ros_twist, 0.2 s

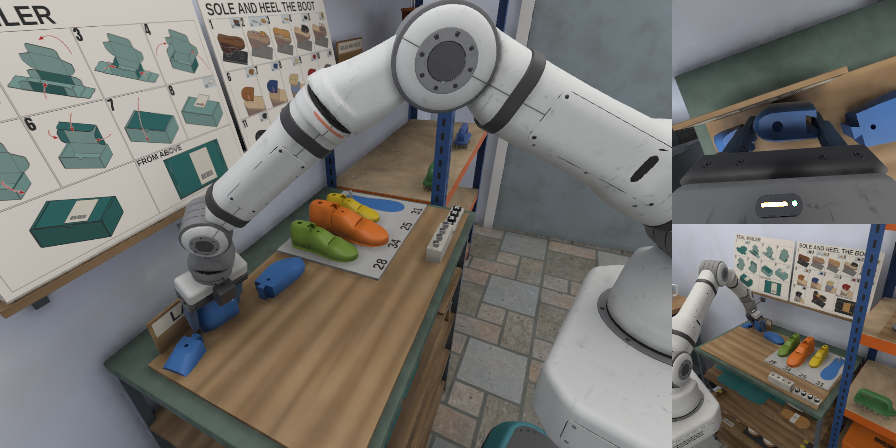R 665 384 40, 34 0 -94, 1 -100 0, 78. Base. Camera 145 565 501, 61 -61 -51, -73 -68 -7

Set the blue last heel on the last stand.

twist: {linear: {x: -0.004, y: -0.003, z: -0.027}, angular: {x: 0.00, y: 0.00, z: 0.00}}
gripper: {position: 0.078}
cmd_vel: {linear: {x: 0.000, y: 0.000}, angular: {z: 0.00}}
